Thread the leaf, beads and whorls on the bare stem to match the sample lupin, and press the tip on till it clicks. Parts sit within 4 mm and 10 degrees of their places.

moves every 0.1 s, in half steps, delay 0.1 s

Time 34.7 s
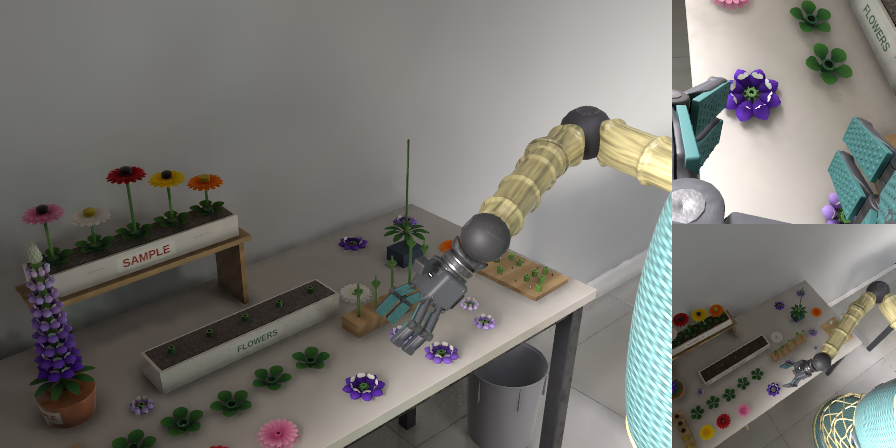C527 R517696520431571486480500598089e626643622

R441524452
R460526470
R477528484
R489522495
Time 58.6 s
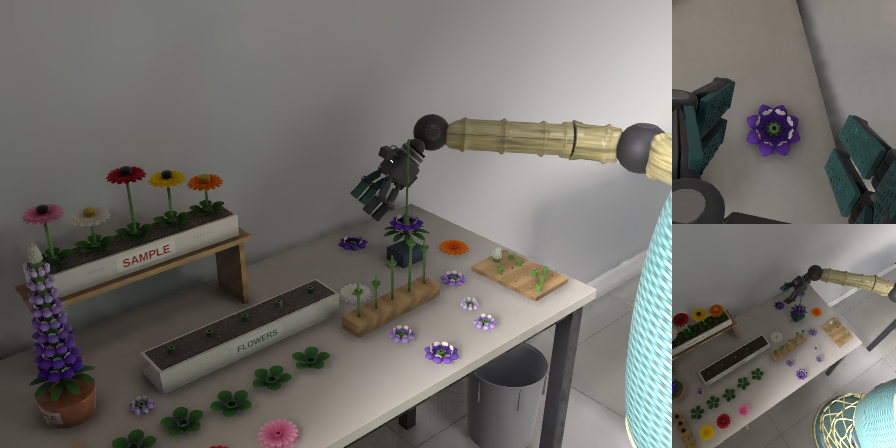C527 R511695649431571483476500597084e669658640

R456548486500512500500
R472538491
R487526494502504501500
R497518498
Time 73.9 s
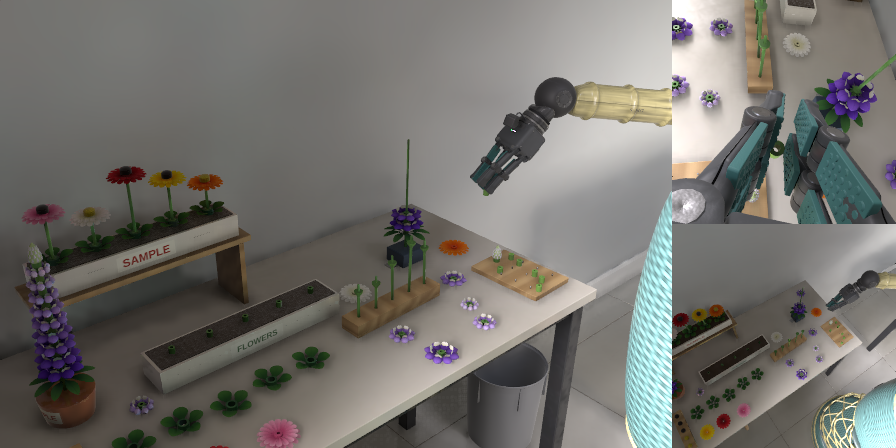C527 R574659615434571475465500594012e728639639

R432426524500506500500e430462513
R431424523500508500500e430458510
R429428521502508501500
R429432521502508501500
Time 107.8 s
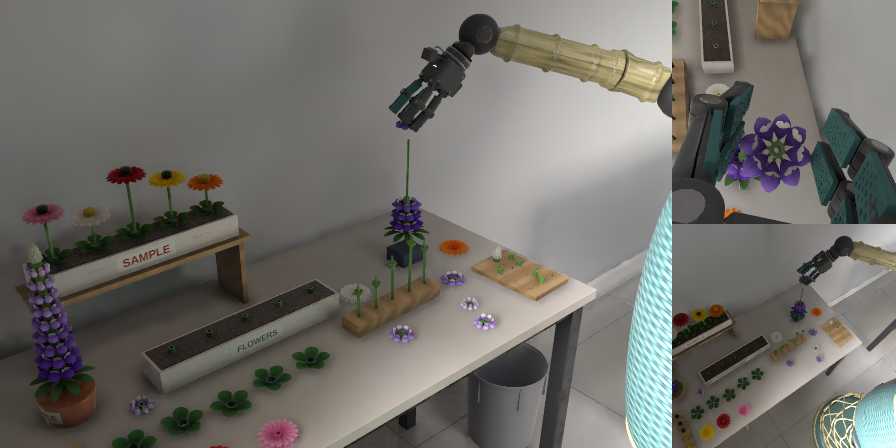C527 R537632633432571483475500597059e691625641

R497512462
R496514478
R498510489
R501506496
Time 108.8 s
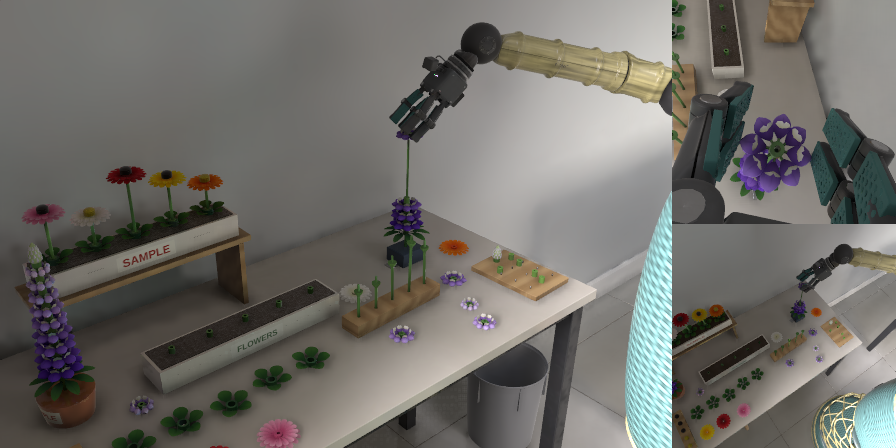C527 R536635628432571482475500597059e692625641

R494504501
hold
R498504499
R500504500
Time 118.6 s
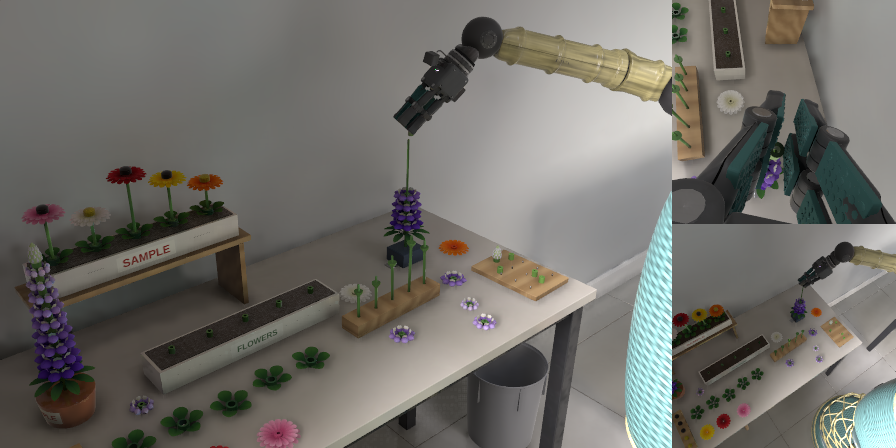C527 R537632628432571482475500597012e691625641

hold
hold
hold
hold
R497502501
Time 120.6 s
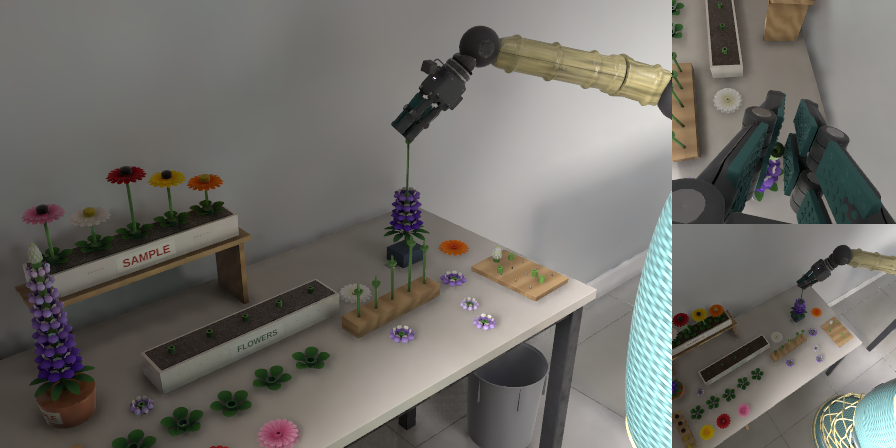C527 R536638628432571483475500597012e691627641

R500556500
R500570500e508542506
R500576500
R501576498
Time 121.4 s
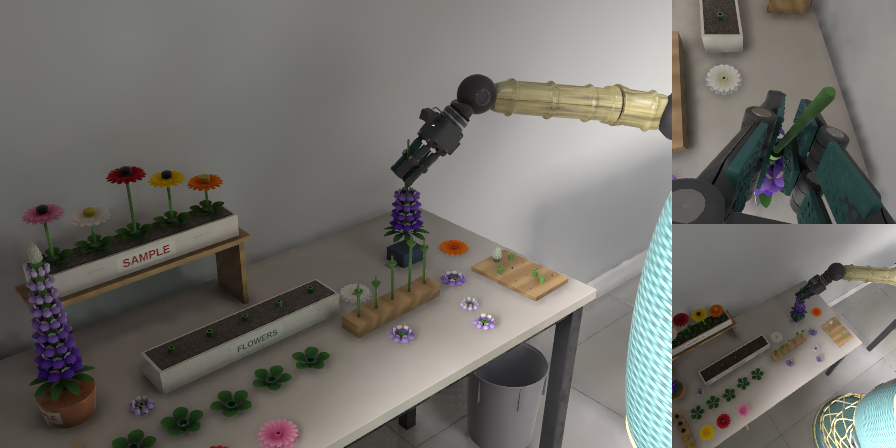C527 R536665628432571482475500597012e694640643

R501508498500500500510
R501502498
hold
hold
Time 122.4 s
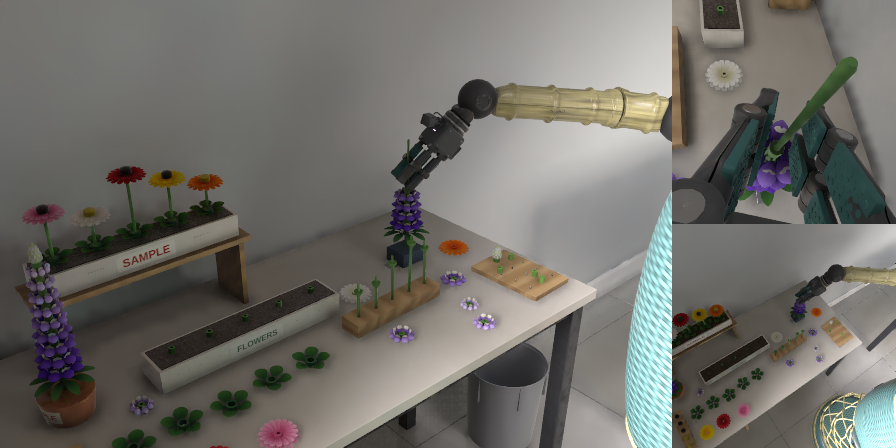C527 R538665628432571482475500597022e697640643

R564480510500498500500
R574488502500494500540
R572508487500492500540
R562530470500490500540e558526494
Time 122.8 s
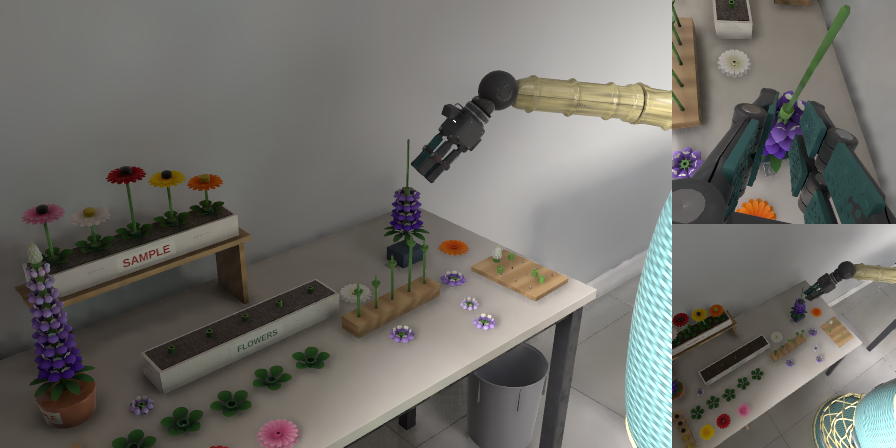C527 R552661629432571481473499596034e712640642

R542552456498486499524e539536496
R525566447498484499500
R511576439500484500500
R502582438500484500500
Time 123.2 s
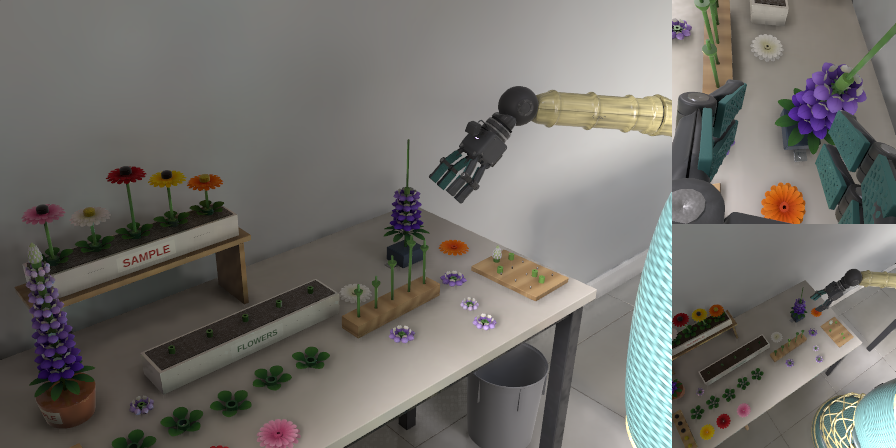C527 R560673620434571474464500593069e717648641

R497584437498486499500e487544501
R497582442498486499500e486548500
R498576447500488500500e488542499
R498570457500490500500e488534499
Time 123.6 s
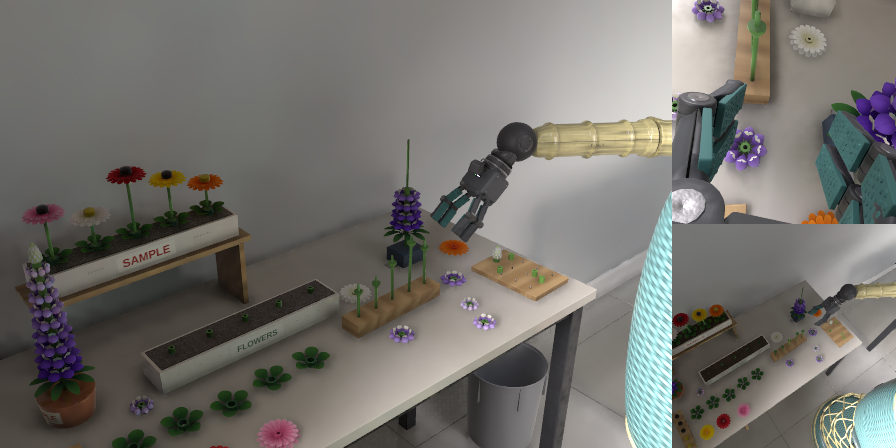C527 R560691607437571467454500589069e715657641

R498558472500492500500e491530499
R499544484e494524498
R500530493
R499516497
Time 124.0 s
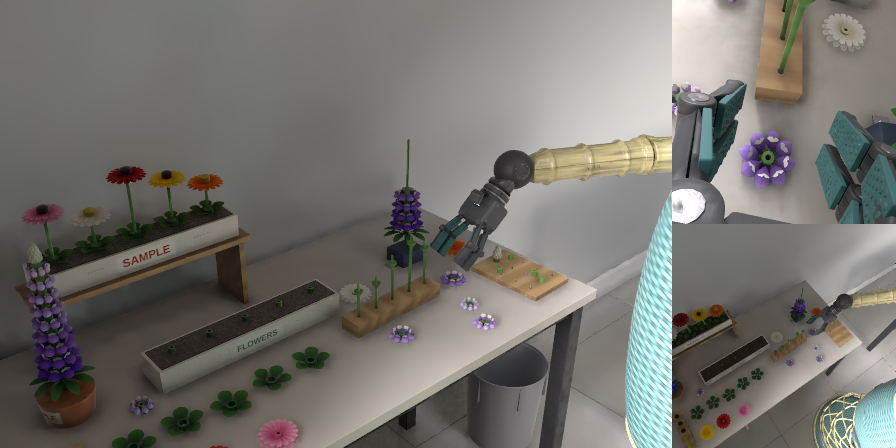C527 R560703601439571464450500587069e714662641

R500506500
hold
hold
hold
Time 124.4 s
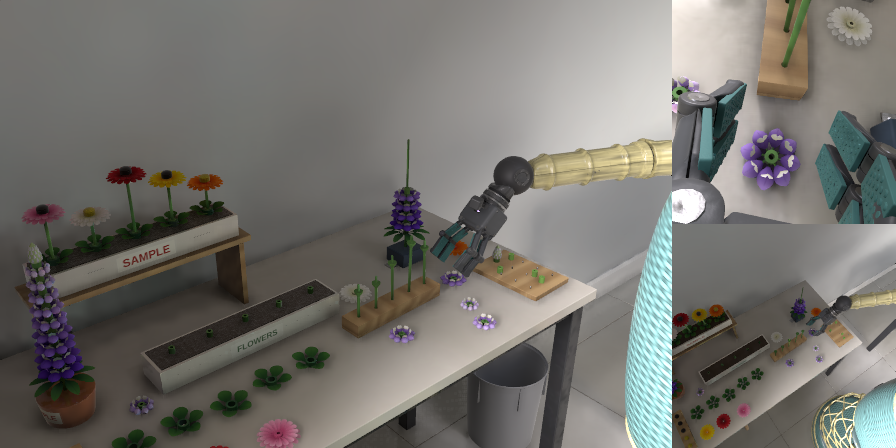C527 R560704601439571464450500587069e714663641

R500502500
R500506500
R500514500
R500518500500502500500
R501520498
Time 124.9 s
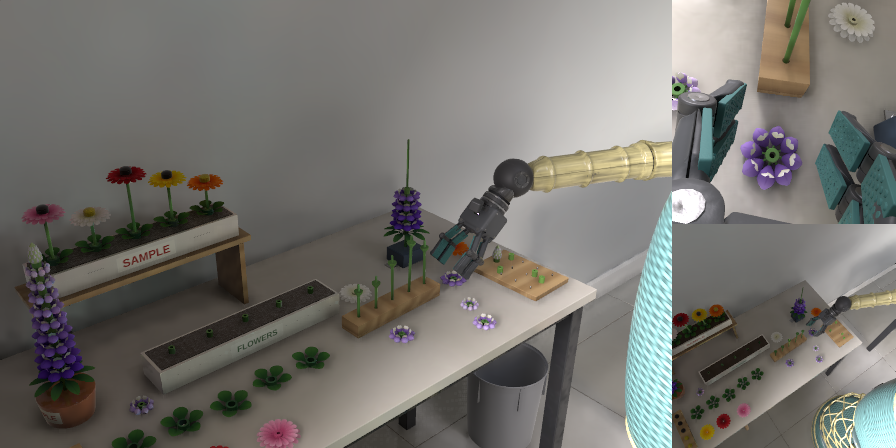C527 R560707601439571465450500587069e714664641

R501522498
R500520500
R498514499
R498510499
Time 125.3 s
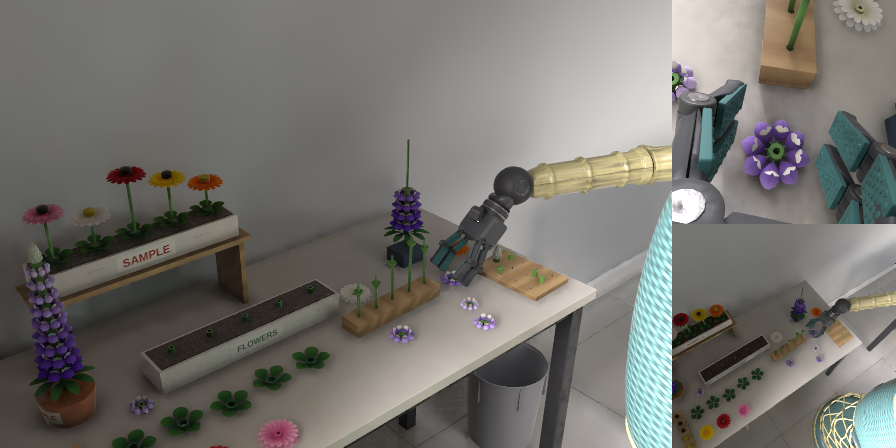C527 R560711601438570465451500587069e714665641

R500506500
hold
R500500500500500500486
hold
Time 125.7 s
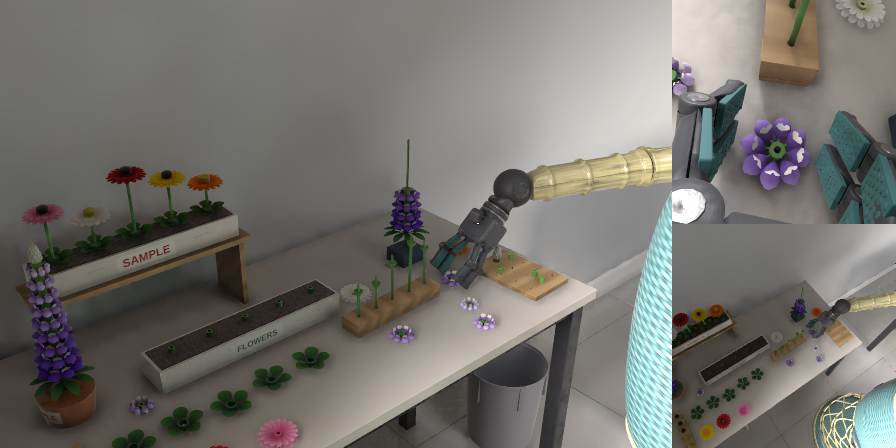C527 R560712601438570465451500587069e714666640

hold
hold
hold
hold
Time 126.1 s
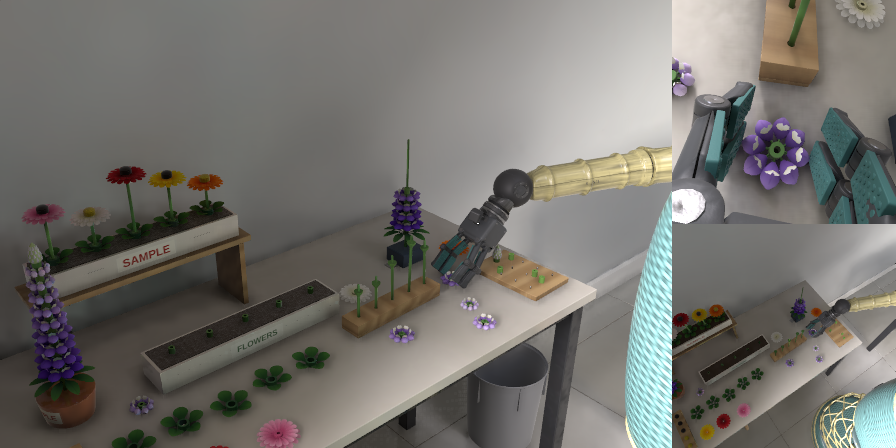C527 R560712601438570465451500587056e714666640

hold
hold
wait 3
R500492500
R498482499
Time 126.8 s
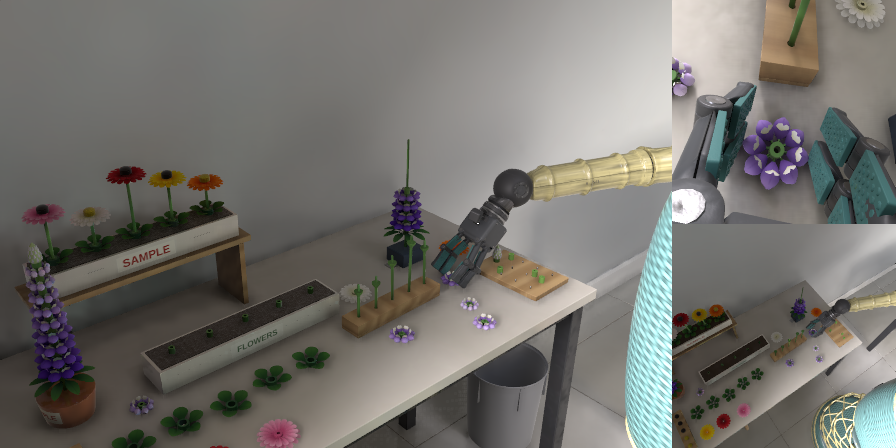C527 R560711601438571465451500587055e714666641

R496462502
R494442505
R490420510500498500500e492470504
R486406513500496500500e487464505
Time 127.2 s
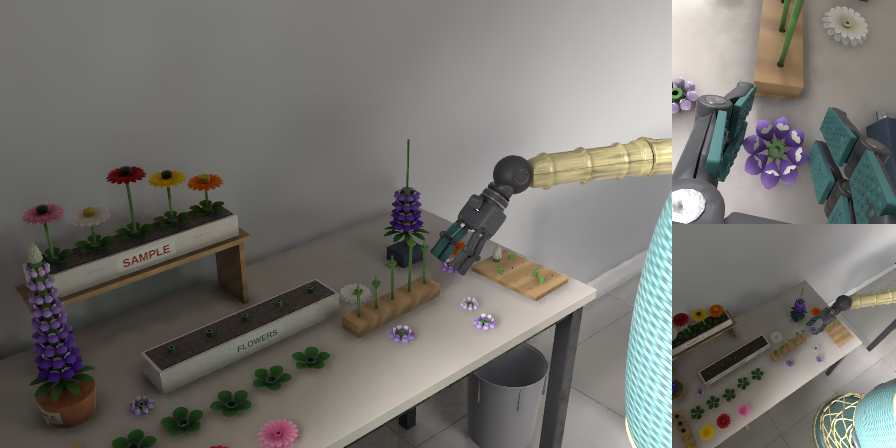C527 R559699603439570465450500587055e713660641

R484398516500496500500e484458506
R484394516500496500500e479456505
R484394516500494500500e475456505
R483396517500494500500e475454505
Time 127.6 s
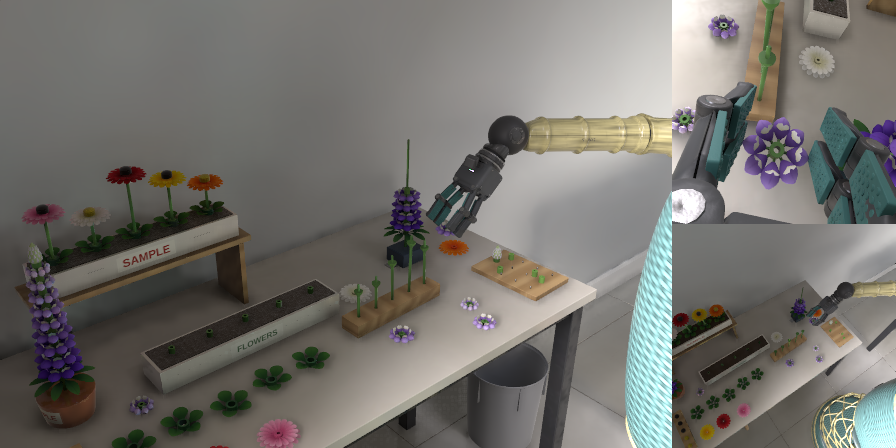C527 R556677606440571463447500585055e709651642

R482394519500496500500e472454502
R483396517500496500500e470454501
R481396516500496500500e466456501
R481396521500496500500
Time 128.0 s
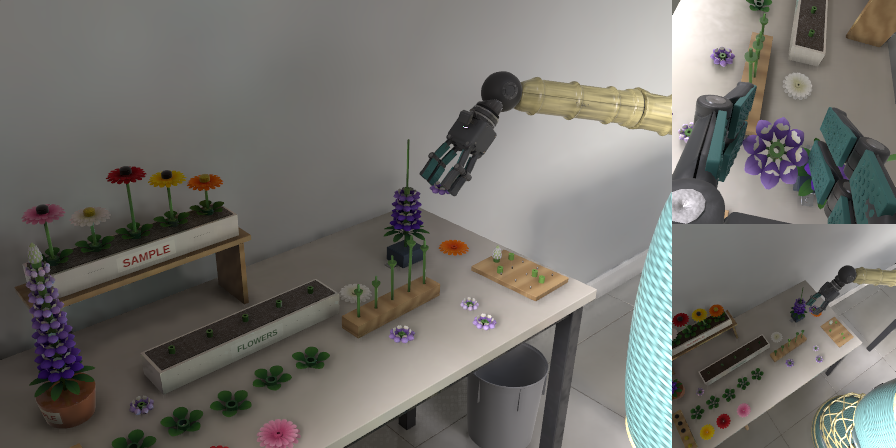C527 R552654610441571461444500583055e702641643

R476402525500494500500
R470410533502494501500
R460430540500496500500
R455452547500496500500
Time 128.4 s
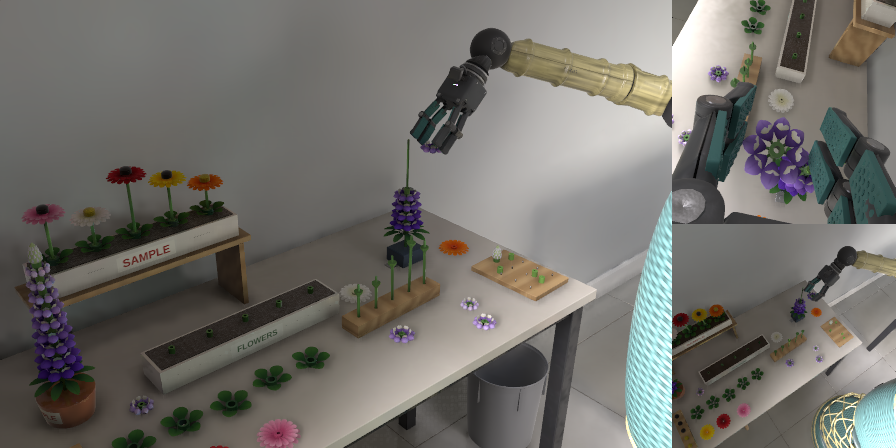C527 R546634617443571458441500581055e692632642

R455478547
R462498541
R472510529
R484516520
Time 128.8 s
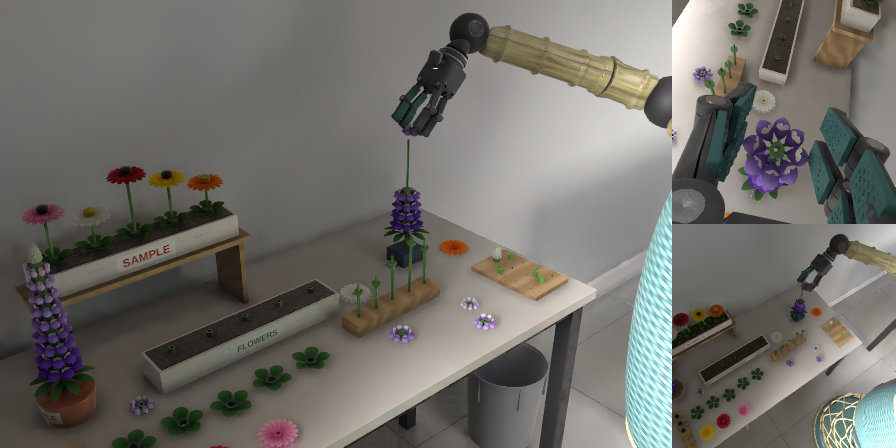C527 R538632626444571457440500580055e683631641

R492514509
R496508502
hold
hold
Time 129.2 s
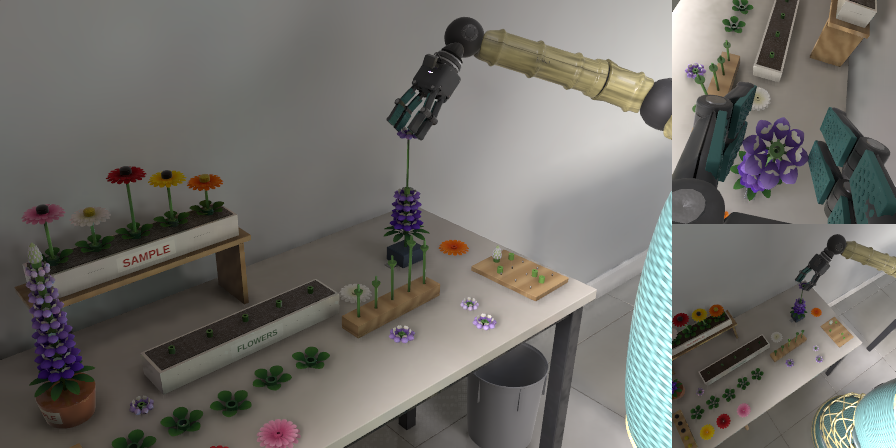C527 R536634627444571458440500580055e682632641

R500500500
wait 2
R498502499
R496504499
R496504499
R498504499
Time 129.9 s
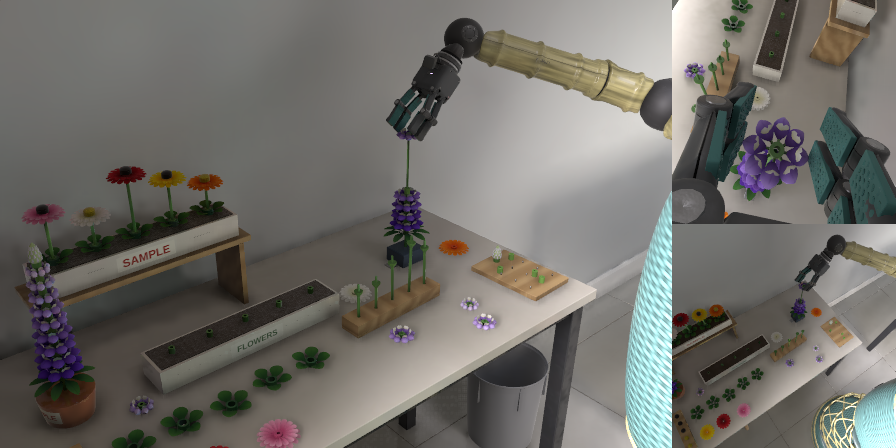C527 R536635627443571458440500580055e682632641

R499504497
R500504500
R500506500
R500506500
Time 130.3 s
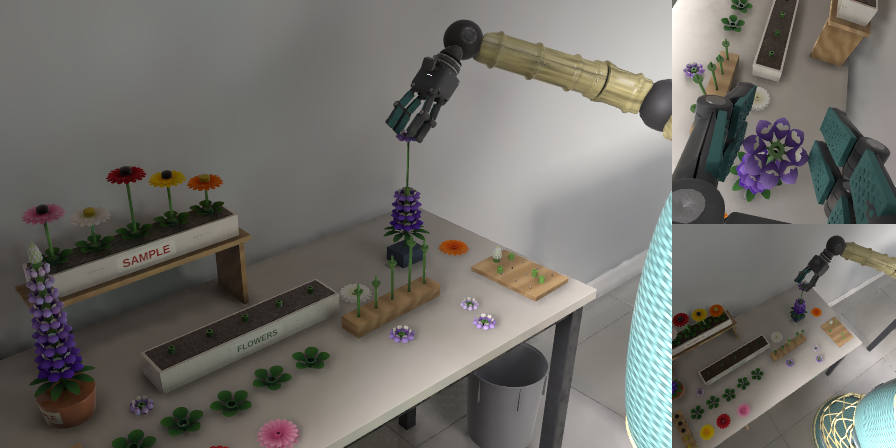C527 R536636627443571458440500580055e682633641

hold
hold
R498500499
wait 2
R500504500
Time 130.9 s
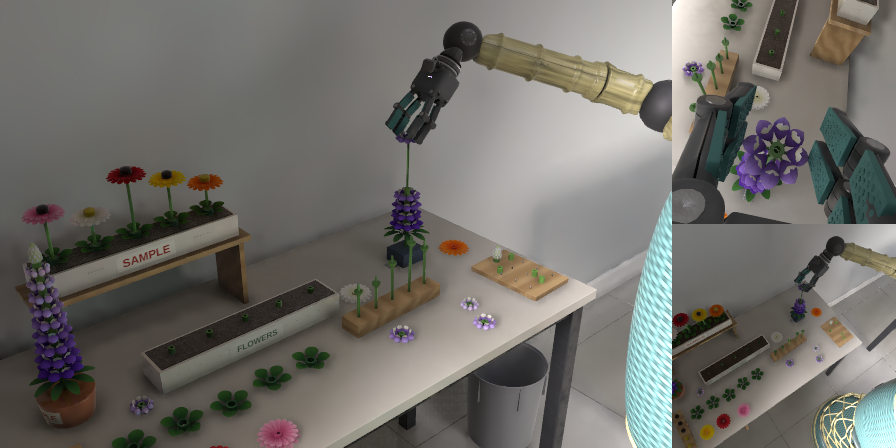C527 R536637627443571458440500580055e682633641

R500512500
R500522500
R499532497
R499544497
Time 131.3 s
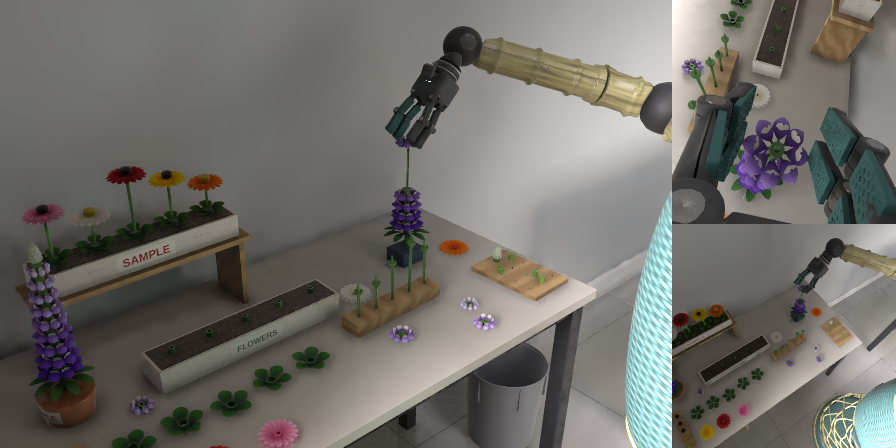C527 R536641627443571458440500580055e683635642

R501550498
R500554500
R500554500e503536502
R501554498
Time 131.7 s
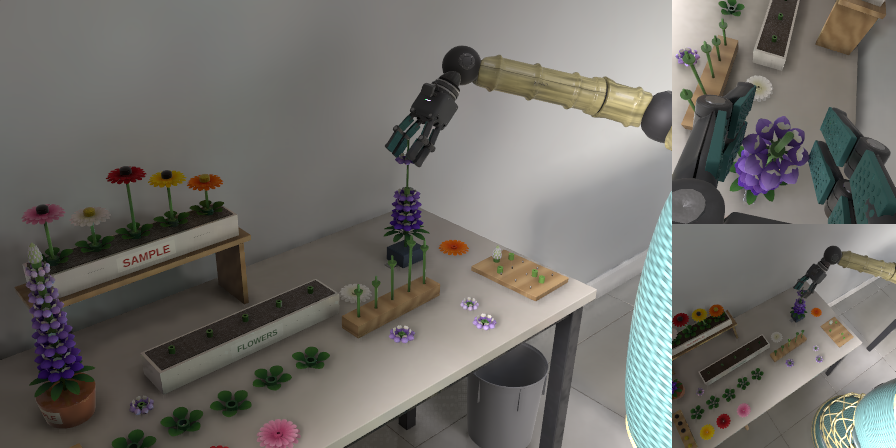C527 R536653627443571458440500580055e684642642

R501552498
R499542497
R498532499
R500522500
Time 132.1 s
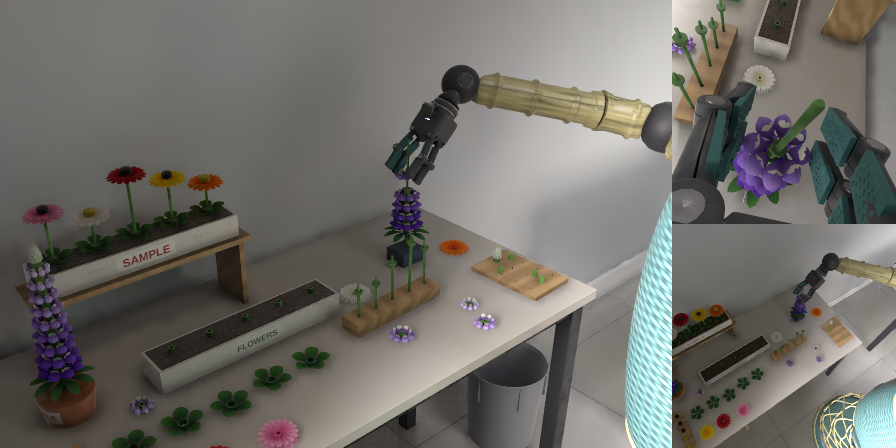C527 R536662627443571458440500580056e685647643

R501514498500500500514
hold
hold
hold
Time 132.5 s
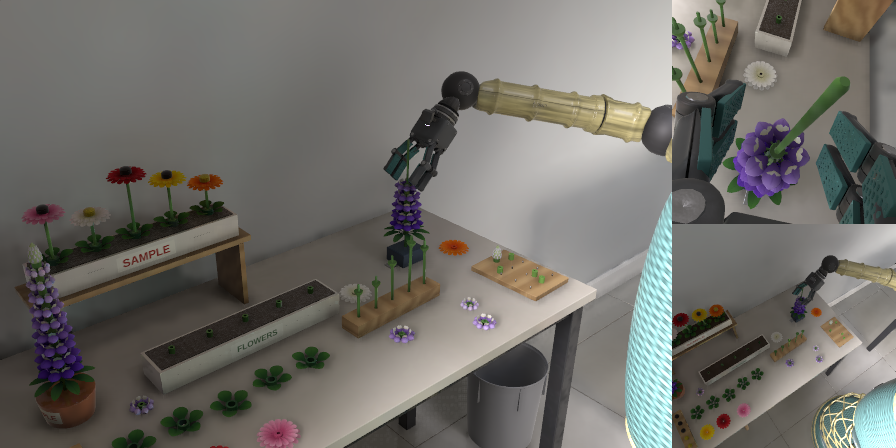C527 R536664627443571458440500580070e686648643

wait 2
R505496503
R510492510
R524484519
R538478526
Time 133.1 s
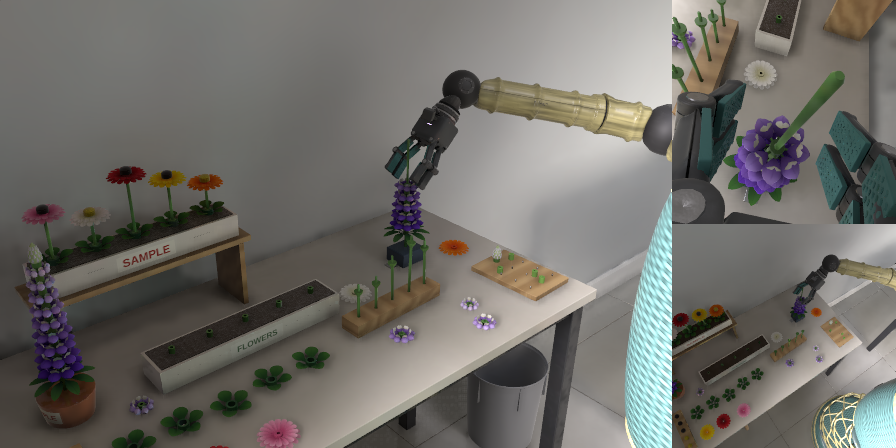C527 R538663629443571458440500580070e688647643

R554480530500502500500
R567488529500504500460
R575504515500508500460
R576522499498514499460
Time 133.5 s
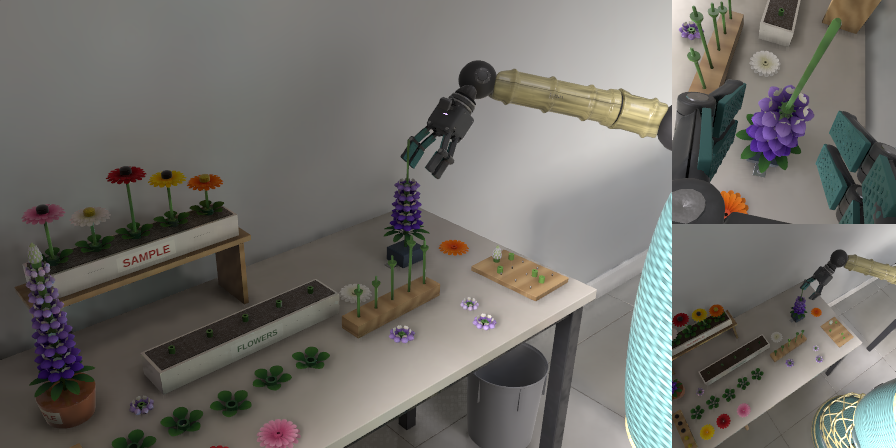C527 R550660635442571459442499582060e702646643

R577538483498518499477
R579548474500518500500
R580554468500520500500
R580556468500520500500e602518476
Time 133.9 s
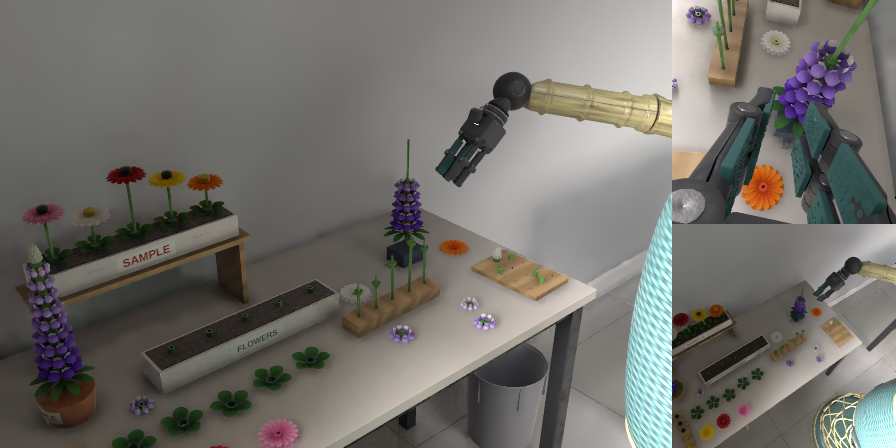C527 R567668631437570467454500589026e724649640

R578556469498520499500e591518473
R575554469498520499500e594514470
R574560471501520498500e586514467
R570564473501518498500
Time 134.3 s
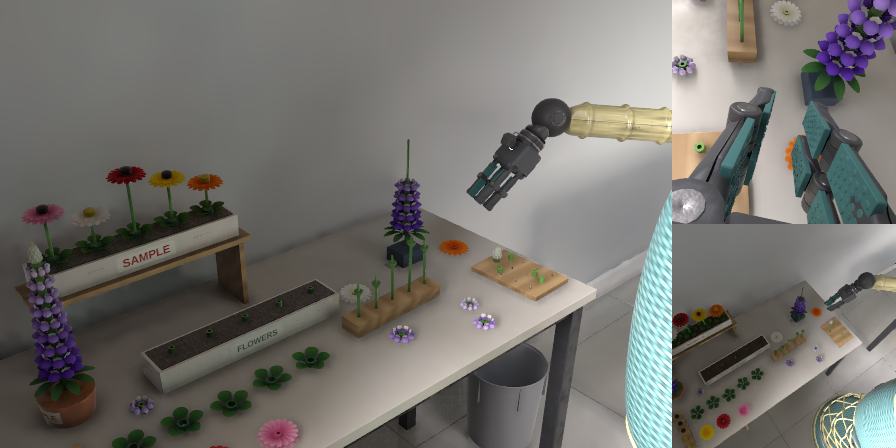C527 R584681625432570478469500595026e745653633

R555562477500514500500
R543566481498510499500
R527556489498508499500
R515544493
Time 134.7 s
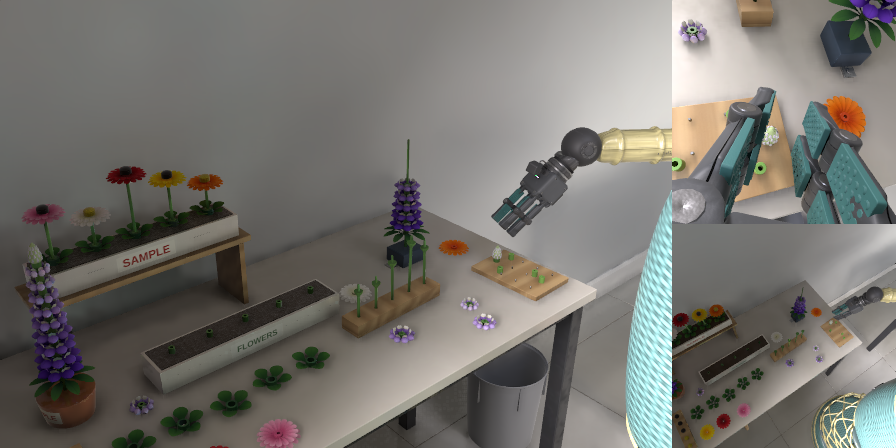C527 R596695620431570485479500598026e756655628

R505526496
R501516498
hold
hold
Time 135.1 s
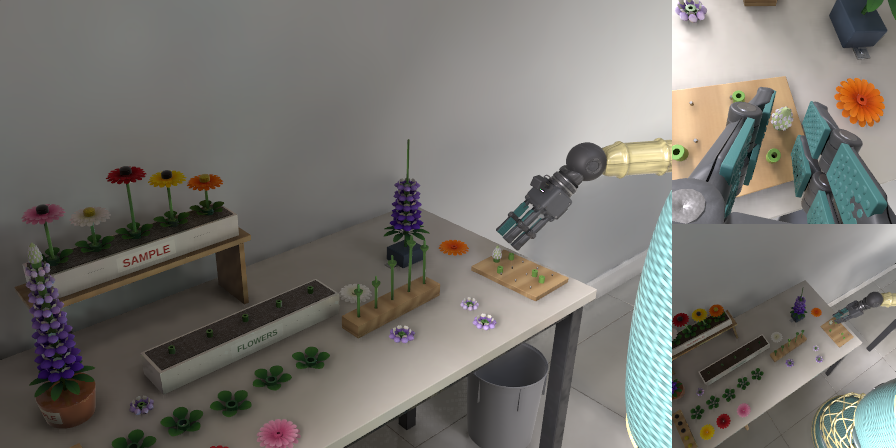C527 R597700620431571486480500598026e757657628

hold
hold
R499504502500500500492
R499510502
R499518502
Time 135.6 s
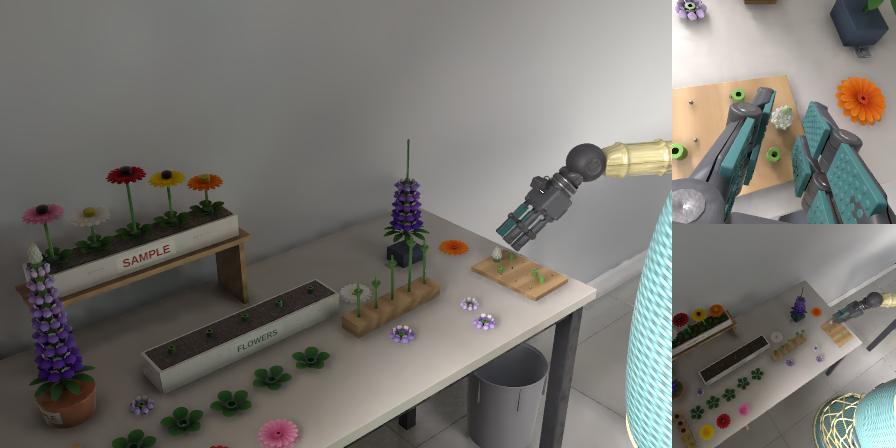C527 R597701620431571485480500598019e757657628

R499522502
R499522502
R500518500
R498514499
